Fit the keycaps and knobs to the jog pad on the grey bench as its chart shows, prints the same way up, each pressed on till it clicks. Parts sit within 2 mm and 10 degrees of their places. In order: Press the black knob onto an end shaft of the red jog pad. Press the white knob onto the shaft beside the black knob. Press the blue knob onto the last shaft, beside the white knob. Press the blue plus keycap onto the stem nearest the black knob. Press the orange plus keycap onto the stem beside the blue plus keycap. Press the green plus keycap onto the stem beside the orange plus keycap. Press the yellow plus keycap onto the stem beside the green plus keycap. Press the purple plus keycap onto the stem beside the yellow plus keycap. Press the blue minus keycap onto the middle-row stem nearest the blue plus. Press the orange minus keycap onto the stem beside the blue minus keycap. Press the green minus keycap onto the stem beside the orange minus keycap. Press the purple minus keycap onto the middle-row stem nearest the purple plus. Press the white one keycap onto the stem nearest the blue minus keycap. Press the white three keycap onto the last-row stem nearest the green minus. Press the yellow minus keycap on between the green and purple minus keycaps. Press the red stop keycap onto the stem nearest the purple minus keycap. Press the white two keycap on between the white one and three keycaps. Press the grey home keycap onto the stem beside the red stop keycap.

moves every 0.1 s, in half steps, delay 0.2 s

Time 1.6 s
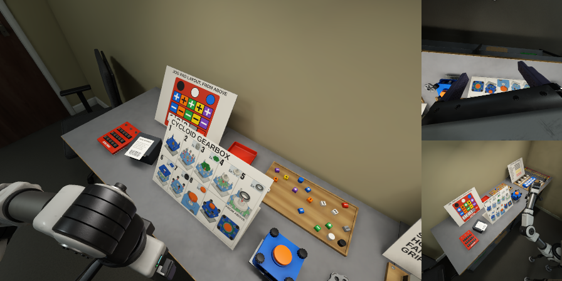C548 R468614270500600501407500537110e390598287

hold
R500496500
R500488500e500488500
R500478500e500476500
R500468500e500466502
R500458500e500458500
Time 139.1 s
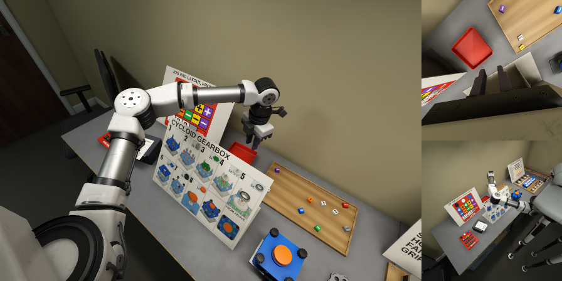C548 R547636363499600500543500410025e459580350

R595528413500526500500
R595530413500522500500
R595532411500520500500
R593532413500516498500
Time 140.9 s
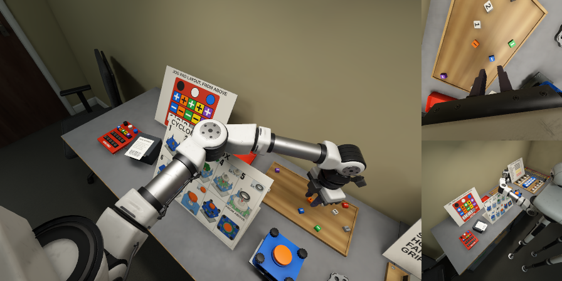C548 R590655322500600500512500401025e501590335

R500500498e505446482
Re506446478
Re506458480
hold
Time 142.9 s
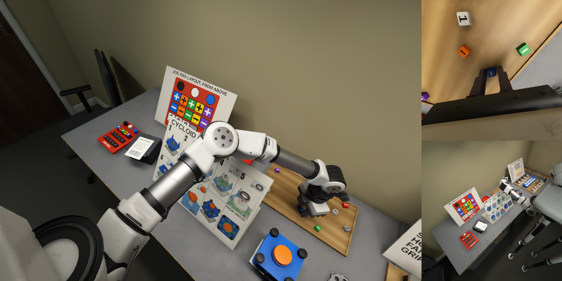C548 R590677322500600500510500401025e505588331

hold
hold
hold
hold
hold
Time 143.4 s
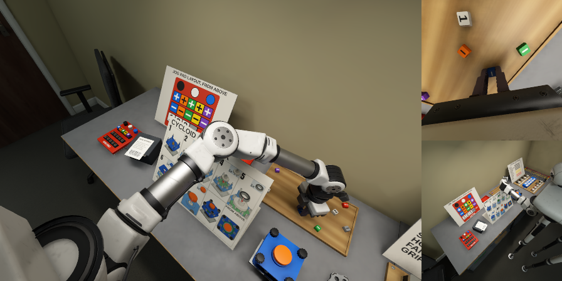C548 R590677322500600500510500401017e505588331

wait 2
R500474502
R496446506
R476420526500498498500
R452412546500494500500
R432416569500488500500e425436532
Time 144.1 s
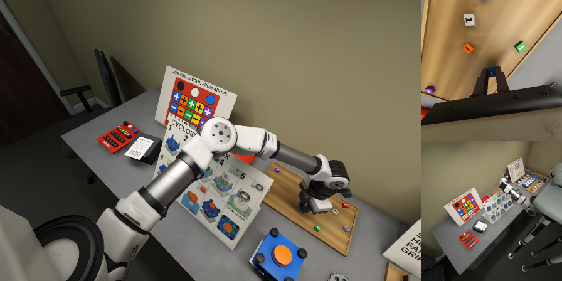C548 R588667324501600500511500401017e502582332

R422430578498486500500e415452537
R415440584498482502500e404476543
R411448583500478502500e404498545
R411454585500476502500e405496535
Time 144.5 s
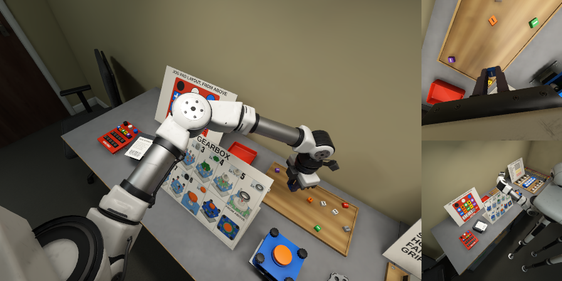C548 R573652340501600500521500402017e484572340

R409458585500474500500e407502531
R409460583500472500500e410498523
R407464583500470502500e414504519
R407466581500468502500e419506514
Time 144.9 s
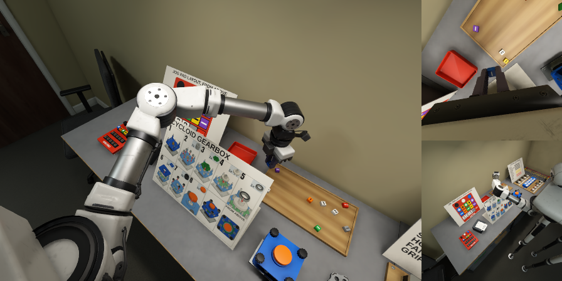C548 R554643358501600500539500408017e463572347

R407468579500466500500e421498506
R406470577500466500500
R404470577500466500500
R402470574500464502500e432508501
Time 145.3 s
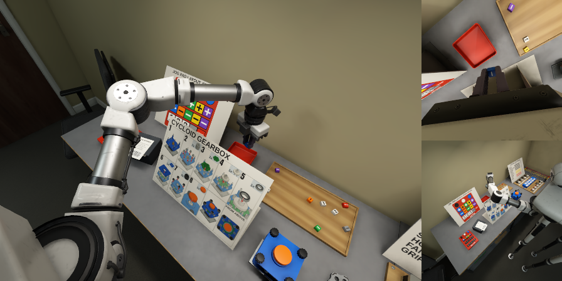C548 R534636375501600500560500420017e446571348

R402472570500462502500e434512499
R400478566500460500500
R397478564500460500500
R395478558500458502500
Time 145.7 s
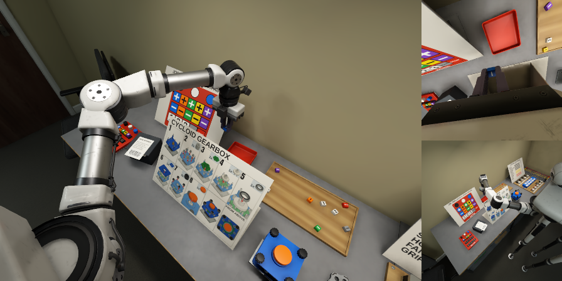C548 R513630390501600500580500439017e432572347

R395482554500456502500
R394488550500456500500
R390492545500454500500
R389496539500454500500
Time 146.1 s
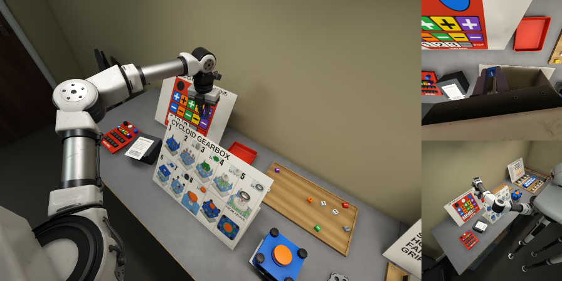C548 R491626402501600500594500467017e420570344

R389502535500454502500
R387508531498454502500
R387514529498454500500
R386520525500456500500
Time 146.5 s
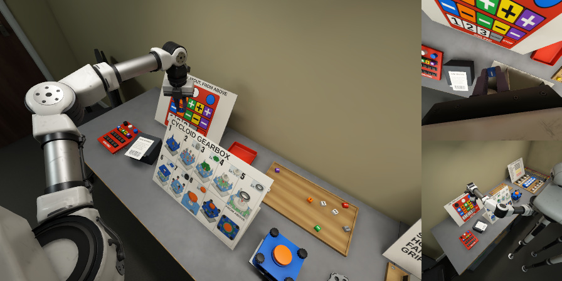C548 R467626409500600500600500501017e409569339

R386524521500456500500
R384528519500456500500
R384534519500458502500
R386540517500460502500
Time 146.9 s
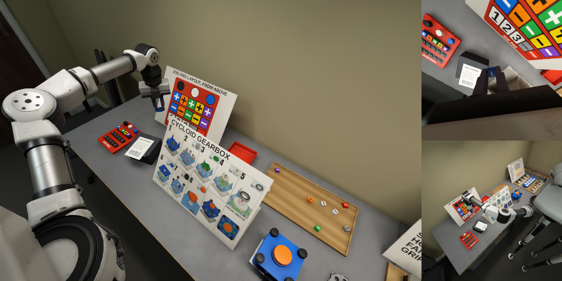C548 R443631414501600500594499533017e399571334

R386544515500462500500
R384546515500464500500
R384550515500466500500
R385554513500470502500
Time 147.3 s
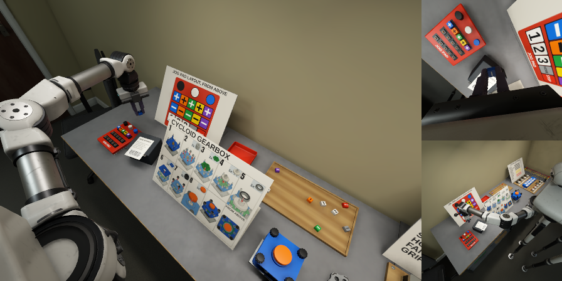C548 R418640418501600500581500558017e392577331

R387558513500474502500
R395560512502480500500
R403562510502484500500
R419560508500490502500
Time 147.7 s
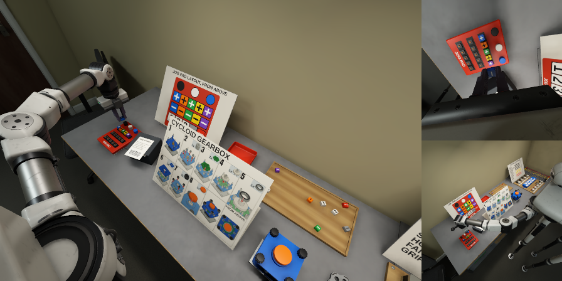C548 R395652421501600500568500573017e388585331

R439556505500494502500
R466548503
R484540503
R494530502
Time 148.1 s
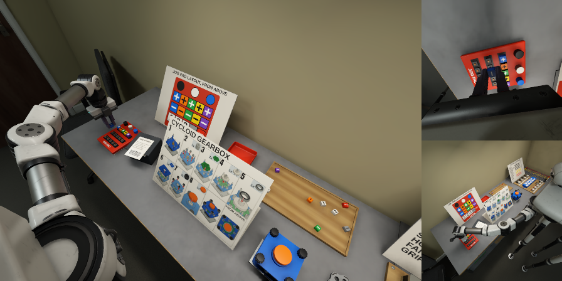C548 R381663422500600500564500577017e389594332

R498518500
R500508500
hold
hold
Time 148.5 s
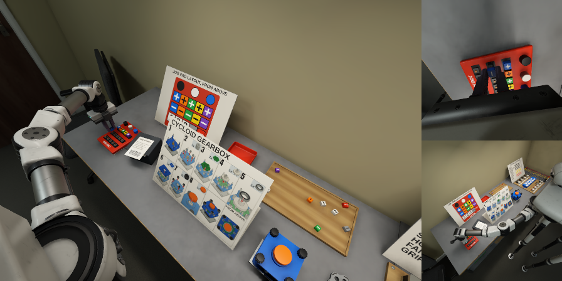C548 R380668422500600500564500576017e389596333

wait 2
R500504498
R498508498
R498512498
R500512500
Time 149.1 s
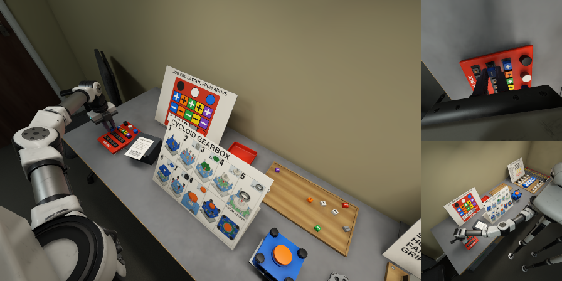C548 R380669422500600500564500576017e389597333

R500516500
R500518500
R500520500
R502522500
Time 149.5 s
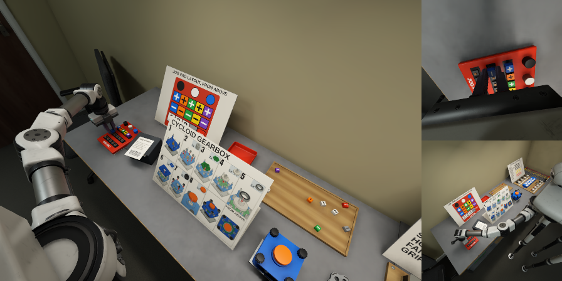C548 R380671422500600500564500576017e389598333

R502524500
R502520500
R500508500
R500496500
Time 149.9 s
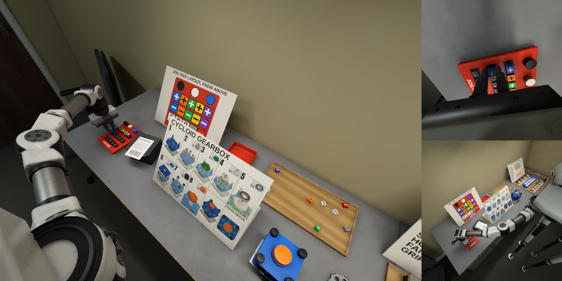C548 R380672422500600501564500576017e389599333

R500492500
hold
hold
hold
hold
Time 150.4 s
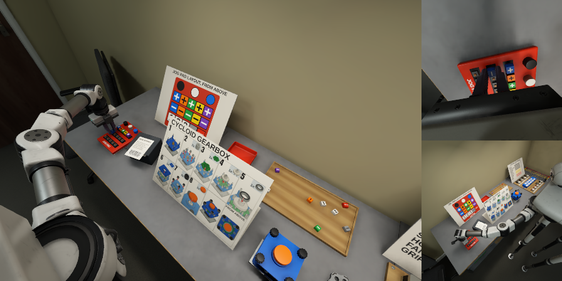C548 R380672422500600500564500576017e389598333

R500496500
R500498500500498500510
R500498500500498500508
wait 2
R502498498
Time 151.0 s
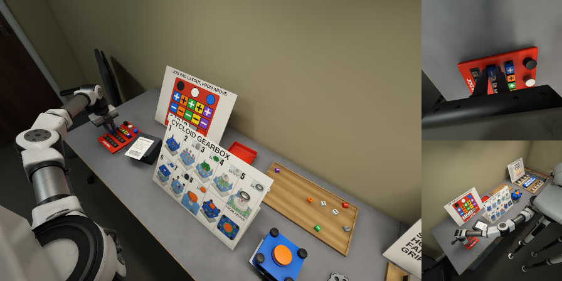C548 R380671422500600501564500577028e389598333

R502476498
R510446499
R540426499500504500500
R574422500500508500500
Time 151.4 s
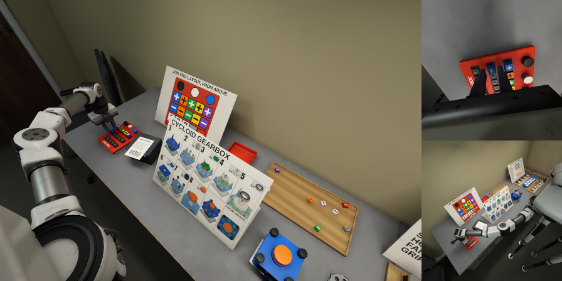C548 R381666422500600500564500577025e388595332

R600426498498512500500
R613434497498516500500
R619442495500520500500
R621446496500522500500
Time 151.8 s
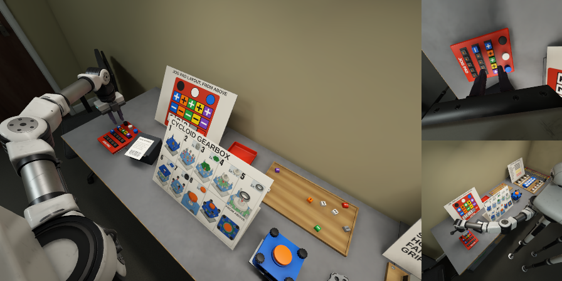C548 R400650421500600500570500571025e390584332

R621448494500524498500
R621452494500526498500
R621456492500528500500
R619458487498532500500
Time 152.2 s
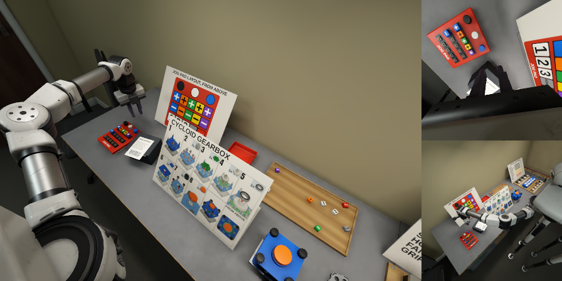C548 R426640420500600501581500558025e396577334

R620460485498534500500
R618462483500534500500
R618466477500536498500
R614470473500538498500
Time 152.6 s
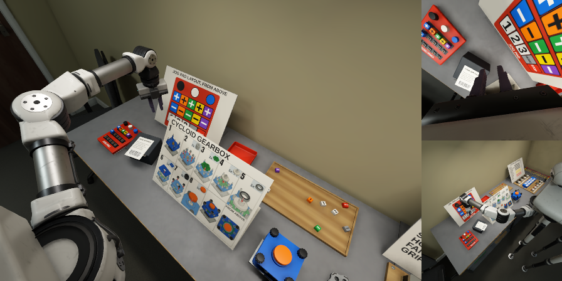C548 R451631417499600500593500537025e406572338

R613474467500542500500
R611478461500544500500
R608486452500544500500
R605494446500544498500e535508517
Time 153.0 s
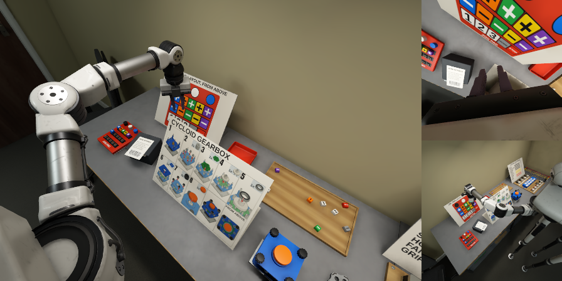C548 R475625410500600500600500508025e415569342

R603502440500544498500e531522518
R601506438500542500500e537520519
R603510436500540500500
R604516432500538500500
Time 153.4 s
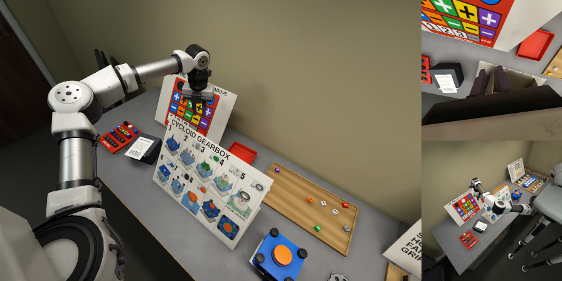C548 R497625397500600500597500476025e423572345

R604520430500534500500
R604520432500532500500
R606522432500530498500
R608524432498530498500
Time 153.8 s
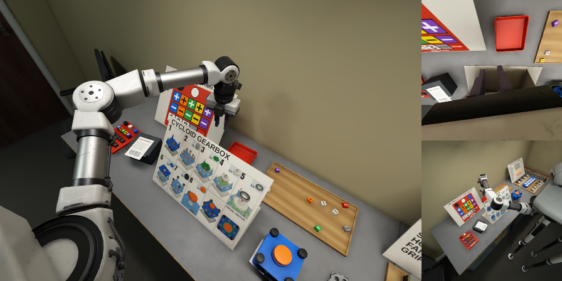C548 R519629383499600500588501452025e435573348

R610524434498528500500
R610524434500524500500
R610526434500522500500
R612526435500522498500
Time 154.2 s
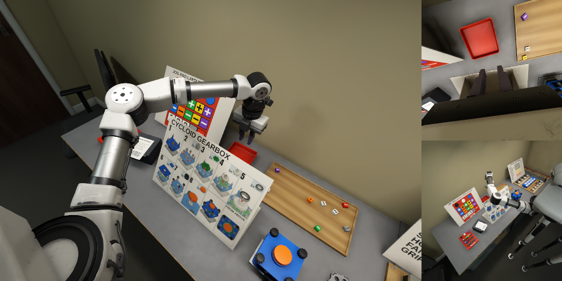C548 R542634369500600500576500435025e453576350

R614528435500520498500
R612528435500516500500
R612530435500514500500
R612530435500512498500
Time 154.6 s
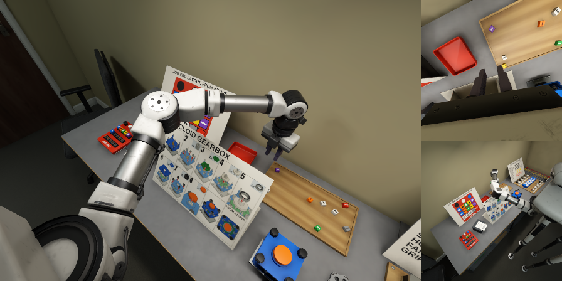C548 R566640355500600500566500425025e475580346

R612532435502510498500
R611534437502508500500
R601534444500506500500
R582534452
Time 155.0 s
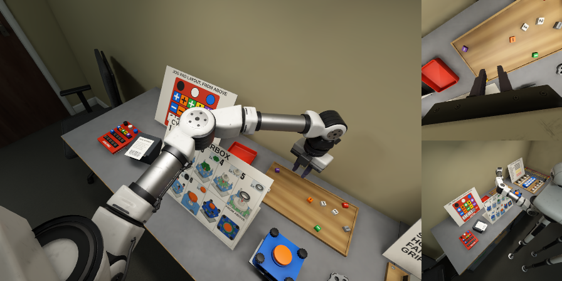C548 R589646341500600500560500420025e499586335

R555530470
R531528484
R512524497
R504518500
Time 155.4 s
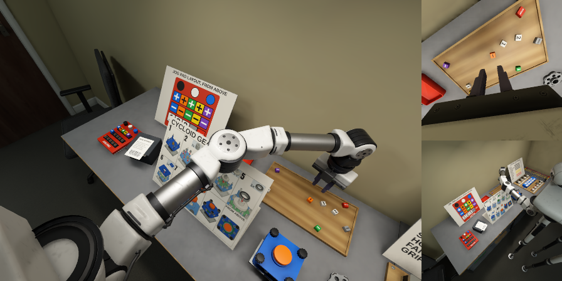C548 R602653333500600500559500419025e512592325

hold
hold
hold
hold
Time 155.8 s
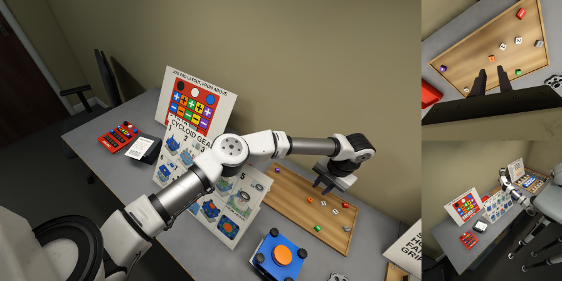C548 R603655333500600500559500419025e512593325

R500500498e500480496
Re501468492
Re503464488
R500500500500502500500e503470488
Re505470486
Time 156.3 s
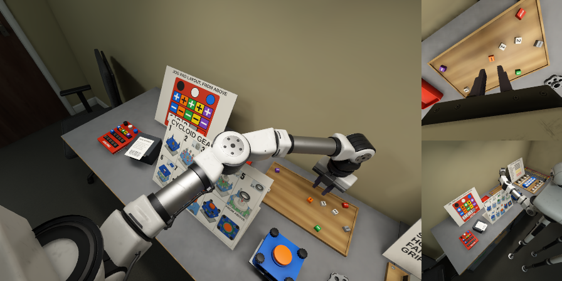C548 R603655333500600500559500419025e513588323

R500500500500500500500
Re505486492
hold
hold
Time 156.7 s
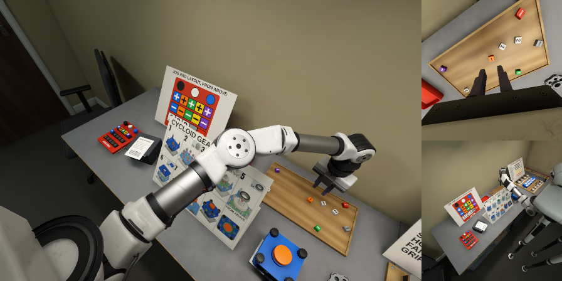C548 R603655333500600500558500419025e514584321

hold
R500518498
R500538498
R500556500
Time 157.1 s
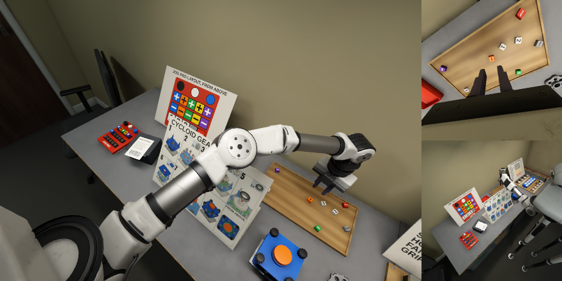C548 R603655333500600500558500419025e514584321

R500562500500498500500
R500562500
R500556500
R500546500
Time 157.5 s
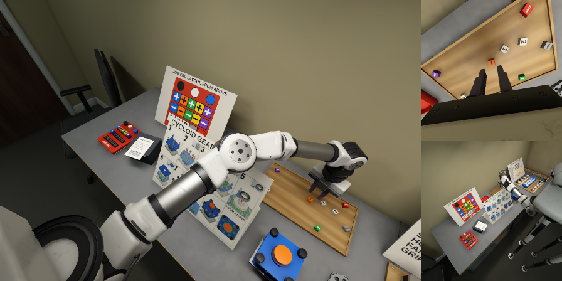C548 R603667333500600500559500419025e515590321

R500536500
R500522500
R500510500
hold
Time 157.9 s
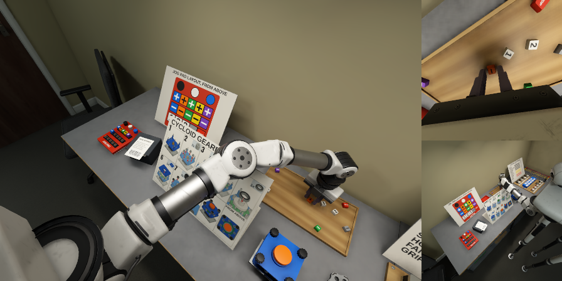C548 R603676333500600500559500419025e516595321

hold
R500500500500500500484
hold
hold
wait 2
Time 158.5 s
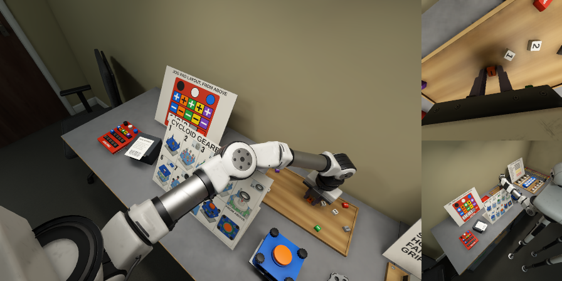C548 R603677333500600500559500419022e516595321

hold
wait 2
R500476500
R494448504
R469424516500498500500
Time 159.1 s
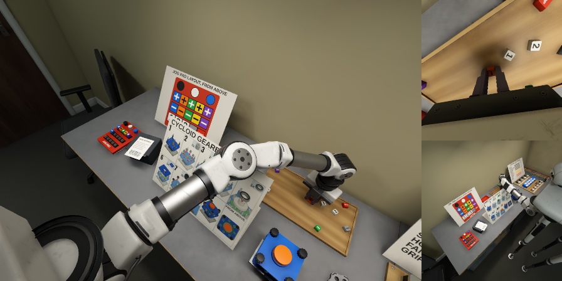C548 R603675333500600500559500419017e516594321

R441414529500496500500
R416418544500494500500
R402430548498490502500
R394440552498488502500e395446556
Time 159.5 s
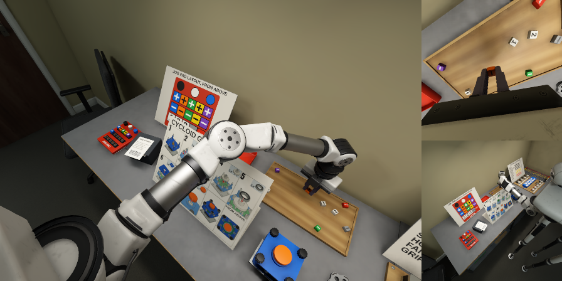C548 R592659339501600501561500421017e504579330

R391446556500486502500e389472557
R389450557500484502500e385490555
R391454558498482502500e384502549
R391458560498480500500e387502539
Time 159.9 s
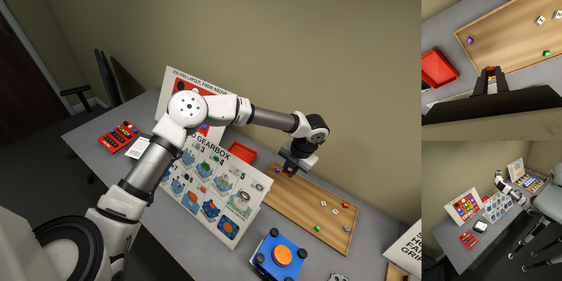C548 R569647350500600501569500427017e480571341

R389460559500478500500e387508531
R389460559500478502500e392502520
R391462560500476502500e399502512
R393464560500474502500e403504506
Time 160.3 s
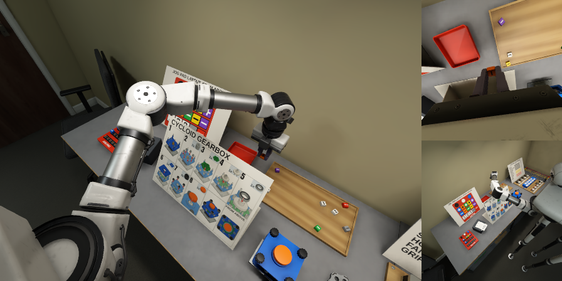C548 R546639362500600500579500439017e457572348

R393466560500474500500
R395466562500472500500
R397466562500470500500
R399466564500468502500e431508490
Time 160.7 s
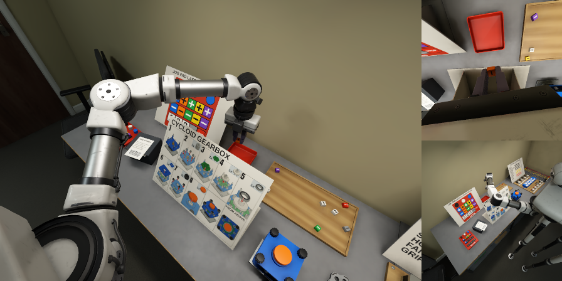C548 R524631375500600501589500455017e437571348

R400466566498466502500e440516493
R402472566498462500500
R404474567500460500500
R405478565502458502500
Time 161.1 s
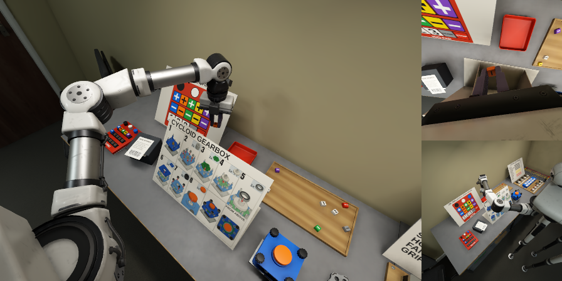C548 R503624389500600499598500479017e423572345

R405484563500456502500
R401496556500454500500
R400506550500454500500
R396516544500454500500
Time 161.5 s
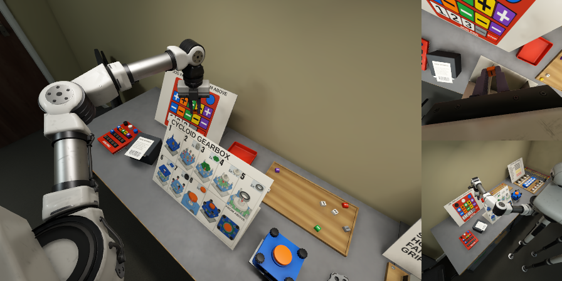C548 R483621402500600500599500511017e415570342

R393524538500458500500
R389532531500462502500
R386538525500464502500
R384540521500466500500
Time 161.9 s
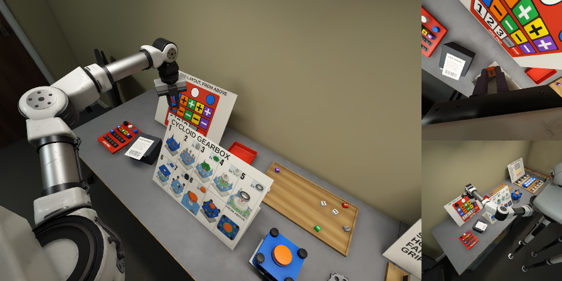C548 R460625411500600500591500541017e405572338

R384542517502470500500
R384546515502474500500
R385548513500476500500
R383550513500478500500
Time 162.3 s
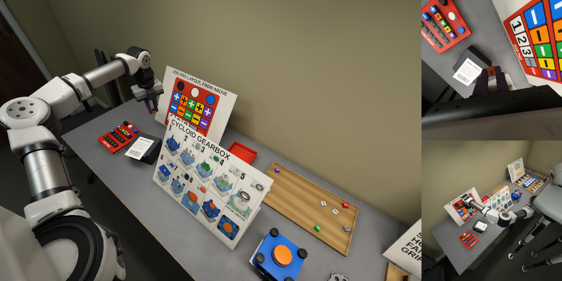C548 R435634414500600500580500561017e394577333

R383554511500480502500
R383556509500482502500
R385558507500484500500
R393558506500488500500
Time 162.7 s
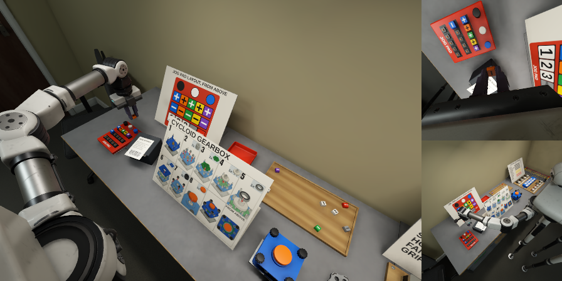C548 R410646417500600500569500572017e387583329

R403556504500492500500
R421552504502496502500
R438550503502498502500
R462544501
